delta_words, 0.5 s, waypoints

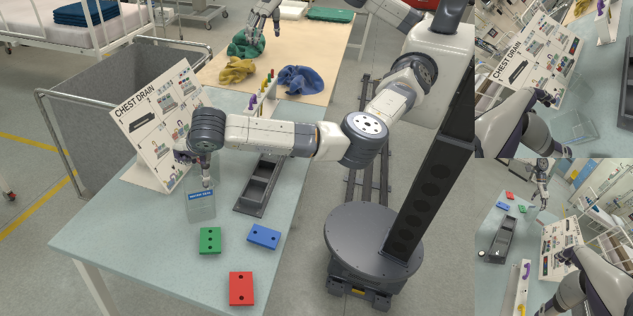R 100 373 1109, 0 100 1, -71 0 -70, 96, tips 15 -12 123, 21 106 124, 4 106 125, -13 107 122, -28 104 102. L -100 555 626, -4 100 -2, 47 0 -89, 85, tips 15 3 125, 24 -96 125, 6 -97 126, -10 -40 66, -21 -39 59. Camera 724, 0 63 77, 100 0 0

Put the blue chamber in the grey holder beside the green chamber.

R right 0t500500500 L left 1 down 10 near 1 tipaway 1 cw 9 tipright 3t500500500i500500500m500499500r500500500l500500499
